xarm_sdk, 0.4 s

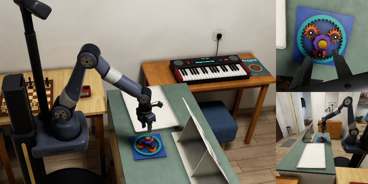R 486 -131 146, 9 -2 -100, 42 -91 6, 40. Base. Camera 140 -1382 1378, 18 77 -61, 98 -21 3
arm.set_servo_cartesian([486.2, -131.1, 146.5, 176.5, -4.2, 25.2])
arm.set_gripper_position(309)
base.move(0.0, 0.0, 0.0)

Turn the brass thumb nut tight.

arm.set_servo_cartesian([455.3, -121.0, 208.4, 165.7, -15.2, 27.0])
base.move(0.0, 0.2, 0.0)
